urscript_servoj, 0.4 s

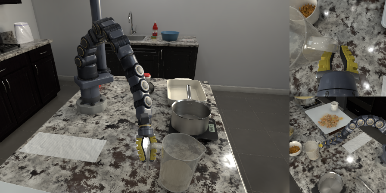R joints -17 19 14 22 57 -10 142, 586 -50 117, 64 -36 -68, -60 -79 -14, 7. Camera 948 -329 565, -71 53 -46, 59 81 0
servoj([-0.3044, 0.3391, 0.2499, 0.3817, 1.0021, -0.1802, 2.4773])
rq_move(236)

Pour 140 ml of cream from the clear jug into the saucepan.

servoj([-0.2986, 0.3274, 0.2489, 0.3850, 1.0241, -0.1794, 2.4508])
rq_move(251)
